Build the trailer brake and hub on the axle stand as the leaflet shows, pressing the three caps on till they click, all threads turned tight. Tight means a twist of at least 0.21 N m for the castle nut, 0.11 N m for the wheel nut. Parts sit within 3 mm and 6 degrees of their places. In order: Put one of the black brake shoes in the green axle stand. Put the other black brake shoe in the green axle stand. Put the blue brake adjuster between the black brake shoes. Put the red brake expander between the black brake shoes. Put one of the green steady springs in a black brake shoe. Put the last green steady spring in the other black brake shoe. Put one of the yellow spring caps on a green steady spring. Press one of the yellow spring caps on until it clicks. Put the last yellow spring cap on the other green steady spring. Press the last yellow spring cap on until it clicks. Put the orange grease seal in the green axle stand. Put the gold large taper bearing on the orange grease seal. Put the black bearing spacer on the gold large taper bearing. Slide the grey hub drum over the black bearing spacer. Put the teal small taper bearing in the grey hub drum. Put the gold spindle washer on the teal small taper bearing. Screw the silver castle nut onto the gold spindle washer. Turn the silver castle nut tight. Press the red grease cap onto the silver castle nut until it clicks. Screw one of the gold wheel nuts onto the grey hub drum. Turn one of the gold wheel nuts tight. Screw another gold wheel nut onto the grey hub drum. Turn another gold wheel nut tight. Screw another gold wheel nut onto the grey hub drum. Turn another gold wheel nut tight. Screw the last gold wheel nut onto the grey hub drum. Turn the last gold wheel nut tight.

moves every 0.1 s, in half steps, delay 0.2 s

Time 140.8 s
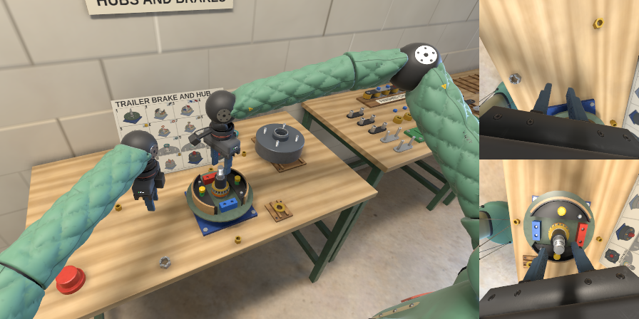C541 R494640405499600500431500572048e622557414 L444660380500600500500500600037e416608258

R581498583494508507530 L563462566500500500540
R579506577494508507500 L567462569
R576508576496508506500 L569466570e518460599
R577508578496508506500 L571468574e524456601
R576508576494508507500 L571472574e527460599
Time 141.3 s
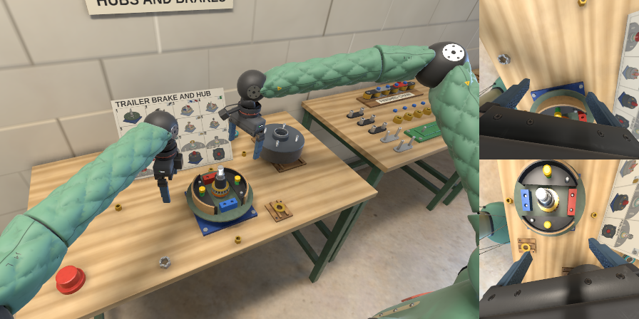C541 R514638426494600495435500576110e646561424 L458652396500600500500500600109e419598278

R580512579492510508500 L574476575
R580514581494510507500e569542525 L575480579
R577514578495508509500e563540521 L573484578
R574512577495508509500e564540518 L574484577
R577514578495510509500e562544517 L574488577
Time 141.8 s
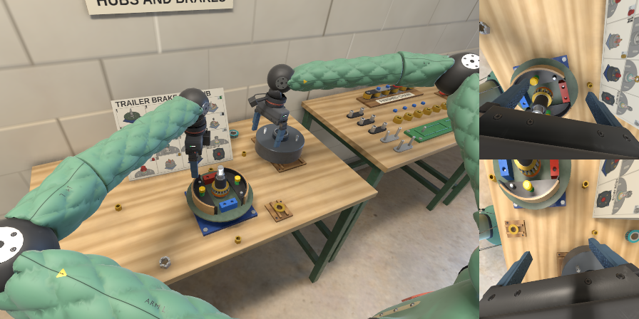C541 R535642447487599490442500581110e668569429 L477647416500600500500500600109e428588302

R577516578495510509500e557548517 L574494577502498499500
R577520578495510509500e555550516 L574500577500492496500
R576520576494508507500e549546512 L576502576502486488500
R576520576496508506500 L576506576504480483500
R574522577497508508500 L576510576504476479500e542524582
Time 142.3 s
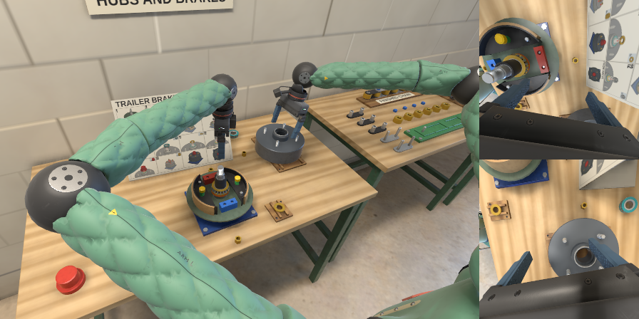C541 R557648471477596486449500586110e687579431 L498646439504600500494500600109e439584326

R574524577497508508500 L574514575504474479500e539528577
R570526572496508506500 L573518573506472478500e537534571
R562528563498506505500 L572524571508472477500e533542566
R547526547500504504500 L563530566508472479500e531542561
R530522530 L553534558507476482500e527542554
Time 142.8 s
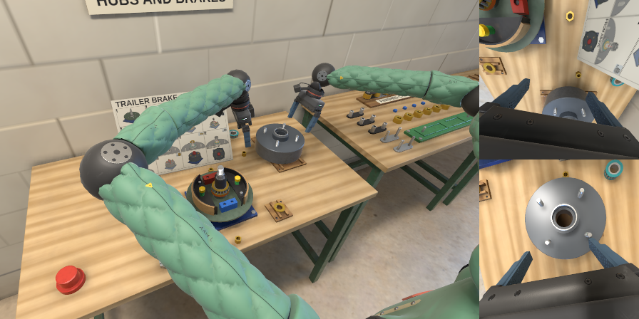C541 R574654489470594484455501589110e700589432 L516650458521598506473500596109e448590343

R514518513500502500500 L540532544507484486500e523540544
R504508505 L524528527505490491500
R499500498 L512516512505494496500
R498496496 L505508502
L501502497
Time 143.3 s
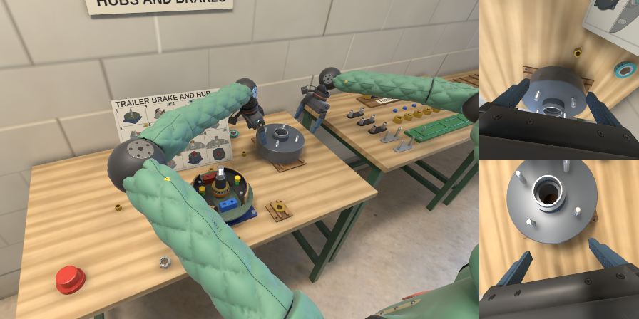C541 R580660496469594485457500590110e702592432 L528659471531594514458500591109e452596350

hold
hold
hold
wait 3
R496496495 L498496494
R495496493 L496498495
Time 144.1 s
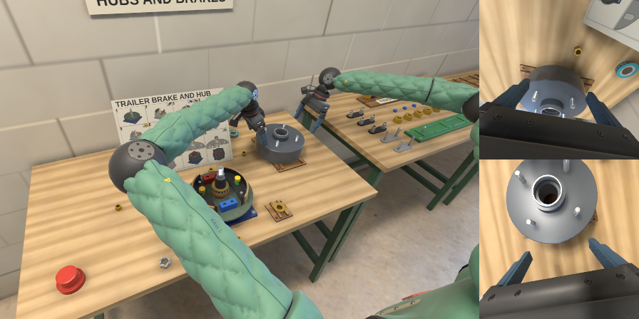C541 R580660496469594485457500590110e702593432 L528660471531594516457499590109e452597350

hold
hold
hold
R497516499 L501516497
R497538497 L504538498
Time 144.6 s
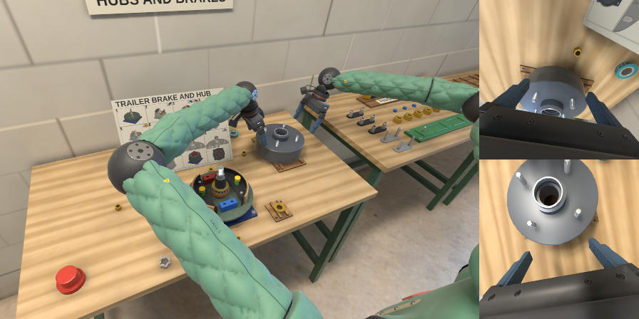C541 R580660495469594485457500590110e702592432 L528660471531594516457499590109e452597350

R495566498 L507566501e508542525
R492582497 L510584502e513544529
R493582494 L507582501e508550525
R495570493501500502500 L504570498e508548523
R495548493 L503550497500498500500e509538520
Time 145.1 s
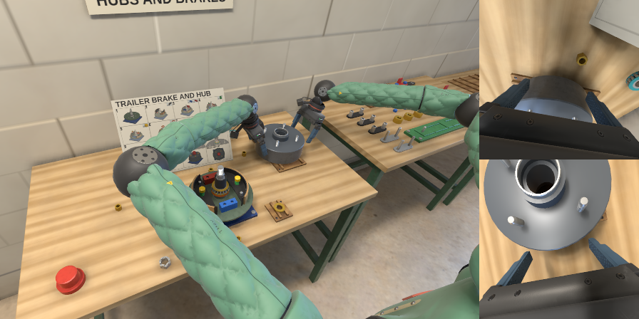C541 R578677495469594485457501590110e700600435 L530677472531594515457500590109e452604353

R496530495 L503530497e510528518
R495512493 L504512498e512520519
R492504492 L505502502
R489496494 L508498503
R486496493 L511498504
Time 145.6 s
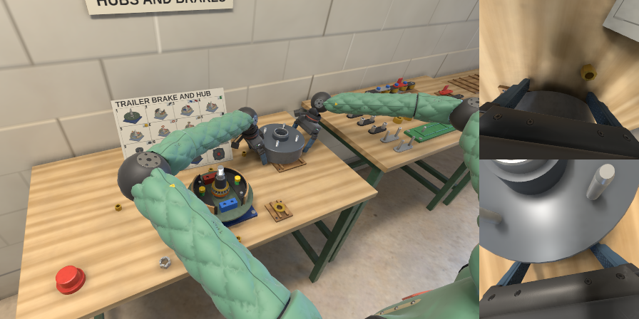C541 R577686494468594485457500590110e699603436 L531685472531594515456500590109e453608355

R485496491 L512496503
R483496490 L515496504
R479496487 L520496507
R477496486 L523496508
hold
